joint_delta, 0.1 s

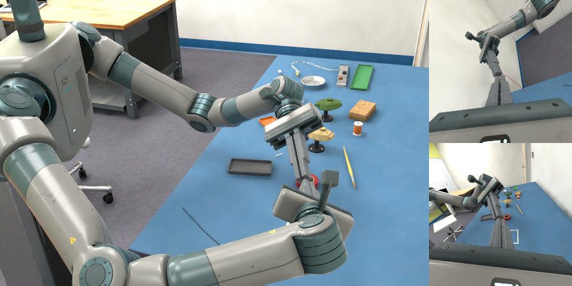R joints 58 47 -33 67 -53 89 -48, 691 -306 229, 6 95 -31, 91 -18 -36, 1. L joints 56 -5 -37 76 77 -63 106, 688 -259 227, 7 -95 -30, -82 11 -56, 3. Torso joints 651. Base. Camera 576 -1052 787, -8 85 -51, 100 6 -5

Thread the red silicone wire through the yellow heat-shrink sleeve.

R497501500508499492506504 L500500500500500500500502 B500500500
